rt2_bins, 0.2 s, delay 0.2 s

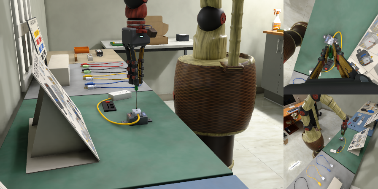R 383 421 165, 0 0 -100, 74 68 0, 15. Base. Camera 377 1470 419, -1 -96 -29, -100 1 -1

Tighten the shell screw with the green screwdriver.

0 128 127 128 128 129 214 242 128 128 128
